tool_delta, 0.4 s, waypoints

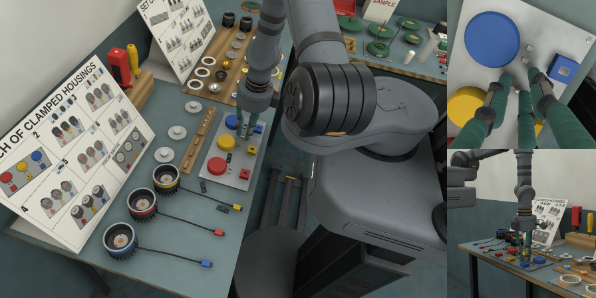R 142 700 631, 0 100 1, 66 -1 75, 26. Base. Camera 1521, 8 78 62, 99 -10 0

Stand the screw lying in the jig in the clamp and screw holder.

R500500497500500500499
